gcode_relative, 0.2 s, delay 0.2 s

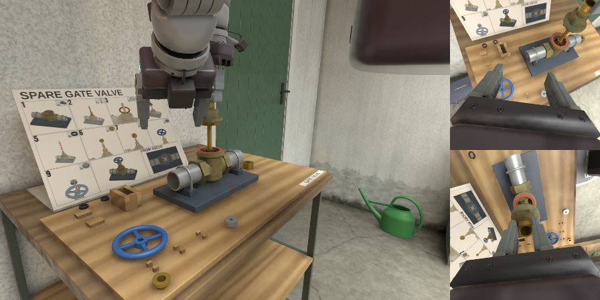R 488 0 254, -1 4 -100, -100 9 1, 28. L 389 209 234, 60 -37 -71, -52 -85 0, 78. Base. Camera 46 492 297, 60 -75 -26, -78 -63 2

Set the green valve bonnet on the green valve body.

T1 G91 G1 X0.1 Y1.4 Z-24.2 A0.0 B0.0 C0.0 S16.1
